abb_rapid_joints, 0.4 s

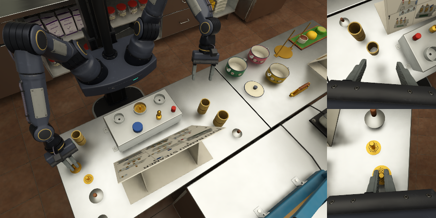R joints 3 31 -36 105 49 25 95, 497 -399 32, 45 7 -89, 17 -99 0, 11. L joints -7 5 -17 107 1 44 135, 464 273 196, 39 -23 -89, -50 -86 0, 69. Torso joints 508. Base. Camera 861 -230 918, -41 31 -86, 52 85 6
T_ROB_R: MoveAbsJ [2.8,31.2,-35.8,104.6,48.8,25.0,95.4], vmax, fine, tool0;
T_ROB_R: g_MoveTo 10.8;
T_ROB_L: MoveAbsJ [-6.7,5.2,-17.2,107.4,0.9,43.7,134.9], vmax, fine, tool0;
T_ROB_L: g_MoveTo 68.5;
Set_torso [507.8];
Set_base [0.0,0.0,0.0];

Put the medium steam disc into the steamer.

T_ROB_R: MoveAbsJ [-17.9,23.2,-48.8,107.4,32.8,32.0,111.1], vmax, fine, tool0;
T_ROB_R: g_MoveTo 0.0;
Set_base [0.0,0.1,0.0];
